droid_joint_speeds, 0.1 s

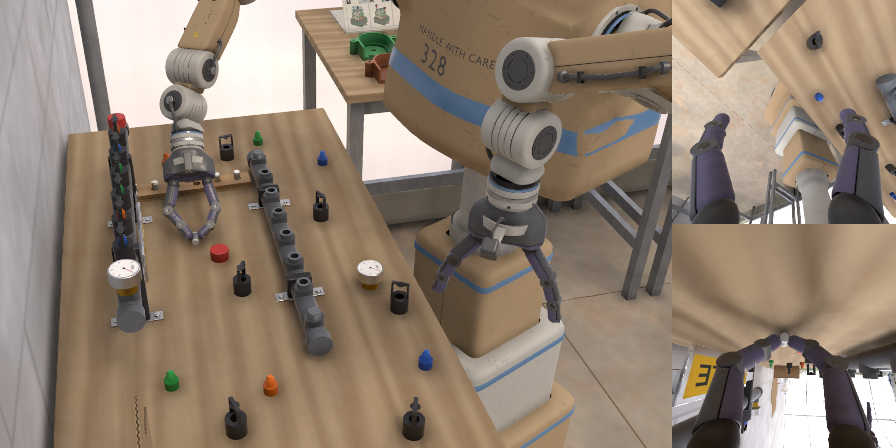R joints 77 63 -121 89 -9 21 -32, 421 -308 19, 32 63 -71, -89 45 0, 7, tips 0 -11 146, 0 12 146. L joints 128 42 -122 135 -67 14 -61, 291 275 188, 0 0 -100, 50 -87 0, 126, tips 0 75 146, 0 -74 147. Torso joints 570. Base. Camera 938 791 840, -50 -66 -56, -80 60 1

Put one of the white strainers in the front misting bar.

[0.61, 0.32, 0.11, 0.56, -0.71, -0.11, 0.31, 1.00, 0.000, -0.036, 0.018, 0.000, 0.048, 0.027, 0.00, 0.00, 0.00, 0.00, 0.00, 0.00, 0.00, 0.00, 0.000, 0.000, 0.000, 0.000, 0.000, 0.000, 0.000, 0.000, 0.000, 0.00]
